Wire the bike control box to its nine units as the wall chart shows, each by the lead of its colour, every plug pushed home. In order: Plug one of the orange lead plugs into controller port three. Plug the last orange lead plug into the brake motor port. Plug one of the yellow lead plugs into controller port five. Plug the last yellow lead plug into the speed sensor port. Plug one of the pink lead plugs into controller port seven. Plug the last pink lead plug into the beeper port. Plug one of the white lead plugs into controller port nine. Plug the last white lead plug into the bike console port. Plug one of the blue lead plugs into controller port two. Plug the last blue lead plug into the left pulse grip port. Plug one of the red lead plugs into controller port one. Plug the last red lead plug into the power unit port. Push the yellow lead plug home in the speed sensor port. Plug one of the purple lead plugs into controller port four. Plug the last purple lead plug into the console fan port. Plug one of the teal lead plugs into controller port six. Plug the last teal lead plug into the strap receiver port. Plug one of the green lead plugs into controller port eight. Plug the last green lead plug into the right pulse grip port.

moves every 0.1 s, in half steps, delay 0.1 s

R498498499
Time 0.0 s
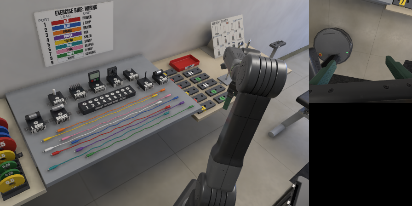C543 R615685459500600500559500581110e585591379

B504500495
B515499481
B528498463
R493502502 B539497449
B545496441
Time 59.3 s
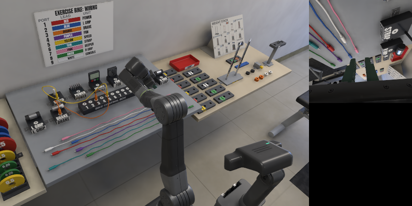C543 R536723522552575541452486586019e540662416

R555564518496482472500
R544552514498486478500
R531536508500490485500
R518520503499494491500
hold
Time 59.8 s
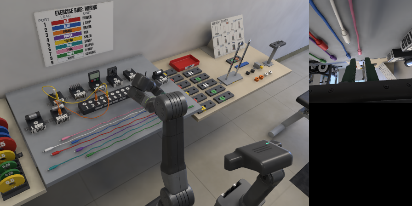C543 R548738527560565547439499579019e541663421

R503500499
R501498498
hold
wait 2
R497498497
hold
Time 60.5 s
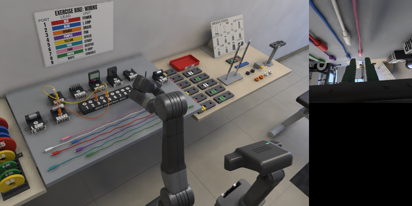C543 R549738527561564547439500579019e541663421

hold
hold
R513504505
R524510514500502500500
R533516524
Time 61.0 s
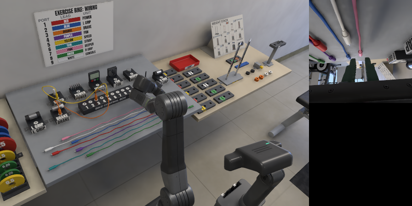C543 R551739529561564546440500580019e541664423

R538520529500502500500
R531522519
R516520509502502501500
R506514502
R504510502500500500500
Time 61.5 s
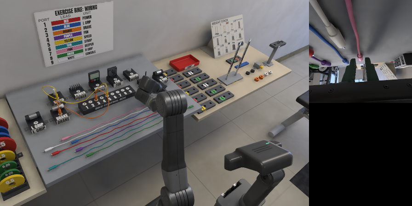C543 R557745534562564546441499581019e542667429

R503504499
R501502498
R501500498500500500481
hold
hold
hold
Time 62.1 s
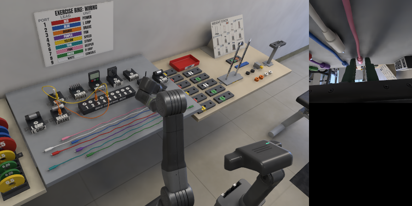C543 R557746534562564545441500581019e542667429

hold
hold
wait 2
R499492497502502501500
R496482498502504505500
R490470498503510514500
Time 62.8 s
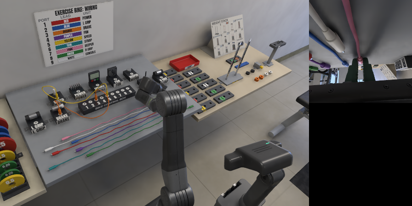C543 R557746534562564545441499581010e542667429

R483462500503516525500
R476458501503524534500
R471456501506528539500
R470454501505530541500
R470454501505530541500
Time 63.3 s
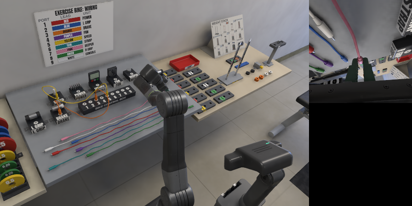C543 R552736534551577538459483590010e543666427

R467454502507530542500
R462454497507530542500
R450454486507528542500
R436456476507528542500
R424458465507530542500
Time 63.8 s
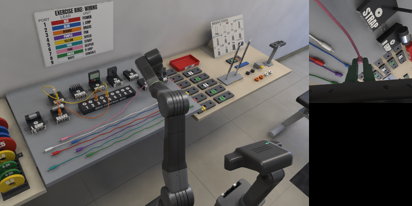C543 R541724534526591531496469595010e544665425

R416460457505530541500
R412458456504528543500
R414458456506530543500
R414458456507530542500
R413460458507528542500
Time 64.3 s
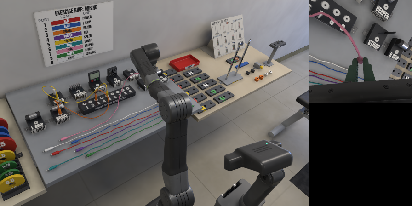C543 R518712523498594533536470588010e544660415

R416480468506528543500
R420508480506530543500
R422546496506530543500
R425574508507528542500
R435582517507524535500
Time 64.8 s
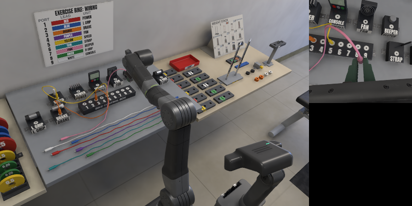C543 R493714517469584544571489570010e545657405

R448576517506520528500
R465558516503512519500
R481540516503506508500
R490524513501502503500
R494512509
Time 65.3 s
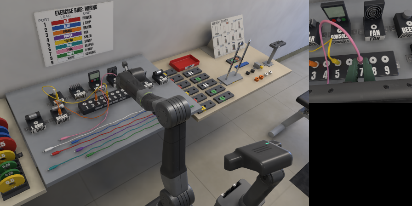C543 R482730521461576551581502559010e540659410

R499504502
R501500498
hold
hold
hold
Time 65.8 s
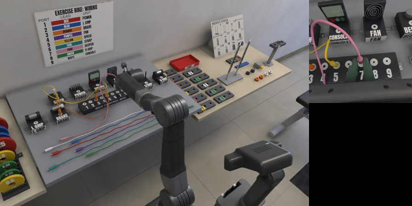C543 R481731522461576551581502559010e540660411

hold
R501504498
R500510500
R500512500
R501512498
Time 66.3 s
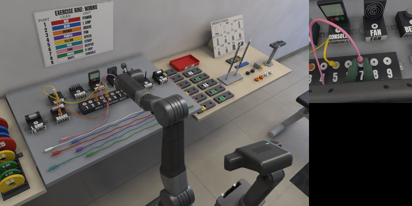C543 R481733522461576551581502559010e540660411

R503512499
R501512498
hold
hold
hold
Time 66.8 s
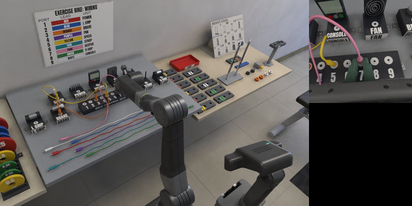C543 R481736522460576551581502559010e539660412

R501510498
R501516498
R501522498
R501524498
R500524500
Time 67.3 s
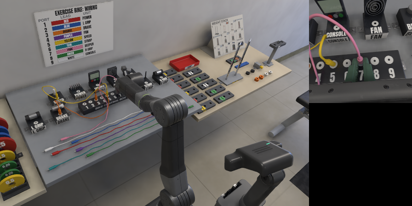C543 R481736522460575552580502559010e539660412

hold
R501508498
R501498498
R501496498
hold
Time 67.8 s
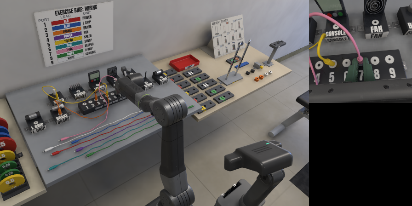C543 R481737522461576551581502559010e539660412

hold
R503496499500500500510
R503496499500500500509
hold
hold
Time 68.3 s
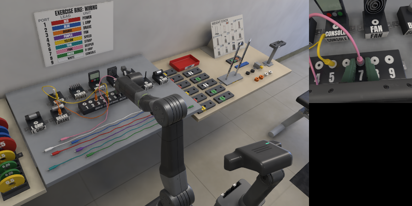C543 R481737522461576551581502559020e539660412

R502494494
R506486490
R515472478497502501500
R524456467490508503500
R533440455479516504500
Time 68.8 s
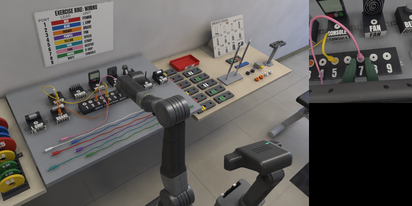C543 R484731518461578550582504557019e542658408

R539430447467524506500
R539428442460528508500
R536430439458530509500
R516446435458532509500
R486468429458532507500
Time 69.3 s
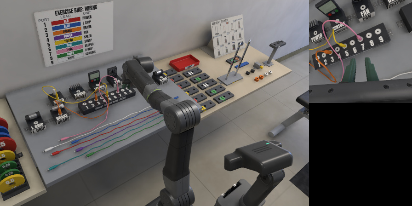C543 R493714504465588532592525531019e548656400

R457490426456530508500
R436506424456530508500
R425514424456530508500
R421514423458530509500
R421512423458532509500
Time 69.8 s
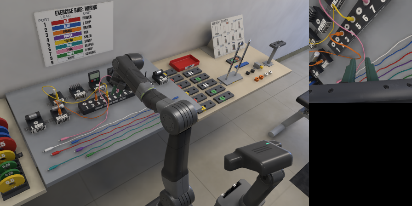C543 R478713484464593505593536491019e545656400

R421512423457532510500
R421514423457530510500
R421512423457530510500
R424516426458532509500
R428526432458530509500
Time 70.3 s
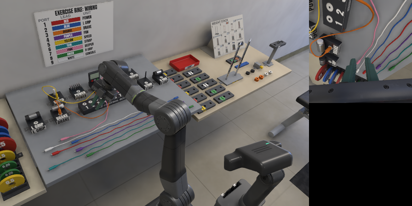C543 R455718461454586478579529446019e539657400

R434540439458530509500
R444554447459530509500
R450562454461530510500
R453566457461528510500
R462556465468524509500
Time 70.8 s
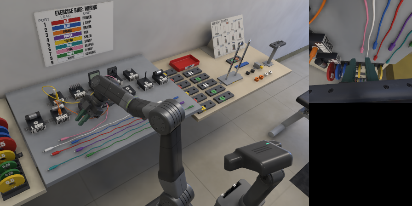C543 R440731447441572464561511421019e535658402

R475540477478516506500
R486522486486510503500
R496508494
R501502498
hold
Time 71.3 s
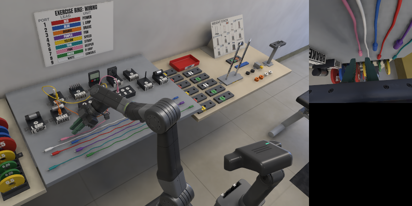C543 R435738443434564461551500414019e532660404

hold
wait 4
R490504492
R478510485
R466516477
R460518475
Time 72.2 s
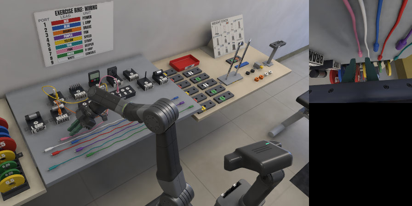C543 R430741440434564461551500414019e529661404

R471520482
R485520489
R494514493
R497508497
R501506498
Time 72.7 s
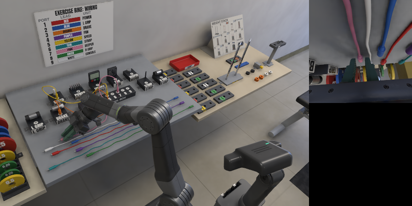C543 R425746437434564461551500414019e525662405

hold
R503500499
R503498499500500500481
hold
hold
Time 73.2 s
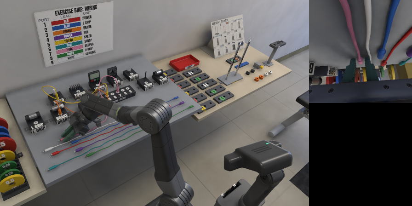C543 R425746437434564461551500414019e525662405

hold
hold
hold
hold
hold
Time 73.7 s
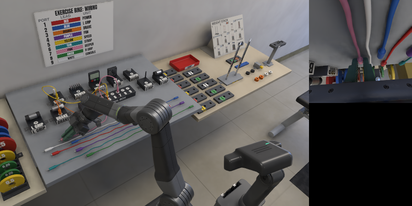C543 R425746437434564461551500414011e525662405

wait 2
R502492501502500501500
R500482504506496500500
R500470515516488498500
R501462529525482493500
R500456537533476492500
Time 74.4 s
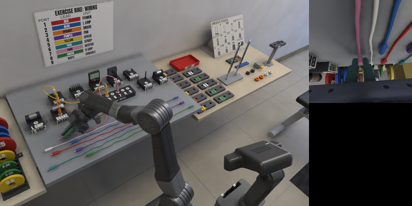C543 R425742440438568462557507418011e525662404

R500456543540470492500
R498454547542468491500
R497454549541470491500
R502454548541470491500
R512452550540470492500
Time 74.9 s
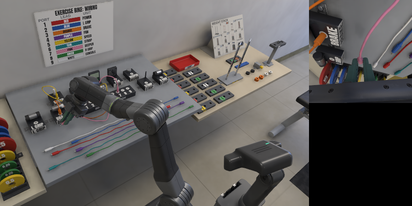C543 R424729453453585476578527444011e521664405

R534448555535474493500
R557446560533476494500
R579442565528478494500
R592442566526482494500
R597446570526482494500
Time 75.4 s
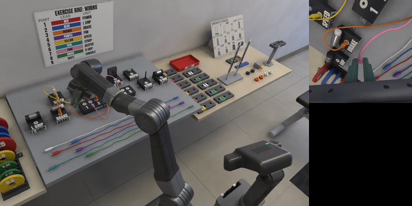C543 R439715469462592494590535475011e527662406

R595452573526480494500
R591466585526480495500
R587480594526482495500
R585488599526482494500
R582492601526480494500
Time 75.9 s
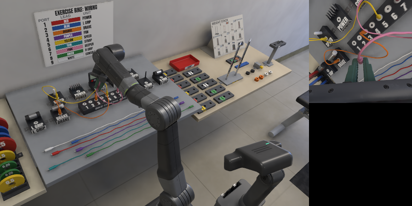C543 R461705490466594509594535498011e533661408

R582492601526480494500
R584492601526482494500
R583492603528482494500
R581492602528482494500
R574496604528482494500
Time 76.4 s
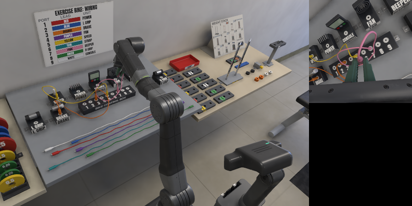C543 R484703519468591526593526524011e537663418

R563504606528480494500
R546518610526480495500
R530530612526482495500
R517542611526482495500
R511550604526484495500
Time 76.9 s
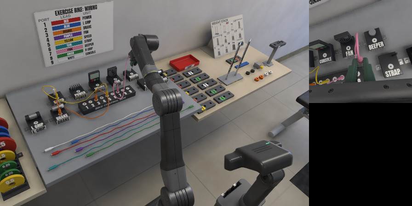C543 R500708553466584543587511548011e538674440

R501566582523486496500
R493580555519488497500
R487578531513492499500
R487568516506496500500
R491542505503498499500
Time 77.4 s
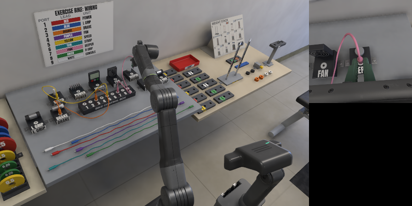C543 R500728571462577552581500559011e537682449

R495520502
R496506498
hold
hold
hold
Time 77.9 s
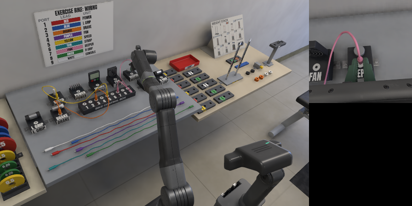C543 R498732572463577552581499559011e536682449

hold
hold
R500496496
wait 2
R499498497
hold
R499498497
R499504497
R499508497
